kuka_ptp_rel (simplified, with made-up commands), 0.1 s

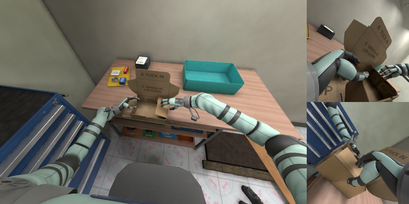R joints 46 44 -51 98 106 -40 -43, 478 -26 877, 21 42 -89, 8 90 44, 45, tips 13 11 105, 18 68 105, 3 68 105. L joints 16 26 -9 79 142 -60 0, 489 153 870, -9 -100 -1, -99 9 -12, 36, tips 21 -18 104, 17 -67 105, 5 -67 105. Torso joints 250. Base. Head 6 46. Camera 131 7 1369, 61 8 -79, 11 -99 -1

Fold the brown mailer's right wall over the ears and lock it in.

R: PTP_REL {A1 2.36, A2 -0.19, A3 -2.42, A4 0.15, A5 -4.35, A6 -0.92, A7 5.54}
R: GRIP(44.2)
L: GRIP(42.6)
